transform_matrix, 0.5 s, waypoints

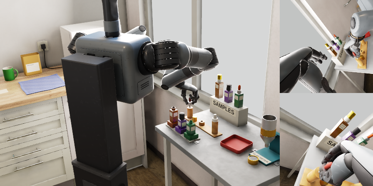R 614 -46 109, 3 -2 -100, 74 -67 4, 16, tips 17 28 123, 25 61 125, 6 60 125, -13 41 64. L 684 171 285, 8 -26 -96, -27 92 -27, 96, tips 17 13 122, 29 -106 123, 6 -107 125, -18 -107 121. Camera -948 -857 898, 74 55 -38, 58 -82 -6
right matrix: 0.672 0.739 0.033 0.614 0.740 -0.672 -0.022 -0.046 0.006 0.040 -0.999 0.109; gripper: 0.016; thumb: 0.017 0.028 0.123; index: 0.025 0.061 0.125; middle: 0.006 0.060 0.125; ring: -0.013 0.041 0.064
left matrix: -0.959 -0.271 0.078 0.684 -0.282 0.924 -0.259 0.171 -0.002 -0.271 -0.963 0.285; gripper: 0.096; thumb: 0.017 0.013 0.122; index: 0.029 -0.106 0.123; middle: 0.006 -0.107 0.125; ring: -0.018 -0.107 0.121

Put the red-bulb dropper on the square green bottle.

right matrix: 0.168 0.985 0.035 0.581 0.986 -0.169 0.004 -0.065 0.010 0.034 -0.999 0.170; gripper: 0.001; thumb: 0.020 0.055 0.114; index: 0.024 0.046 0.119; middle: 0.006 0.048 0.119; ring: -0.013 0.041 0.059
left matrix: -0.959 -0.271 0.078 0.683 -0.282 0.924 -0.259 0.171 -0.002 -0.271 -0.963 0.285
